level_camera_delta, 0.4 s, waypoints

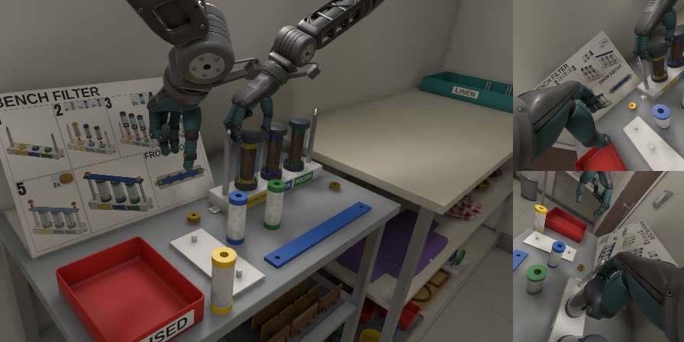R 12 319 836, 0 100 1, -87 0 -49, 50, tips 15 12 124, 24 77 125, 7 78 125, -10 44 56. L -107 271 598, 1 100 0, 57 0 -82, 53, tips 15 -13 124, 23 -81 125, 6 -81 125, -10 -40 66. Base. Camera 487, 4 44 90, 100 -9 0

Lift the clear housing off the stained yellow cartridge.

R497499504500454499493t500499500i500501500m500501500r500500500 L499500501500500500501t500500500i500500500m500500500r500500500 B500500500
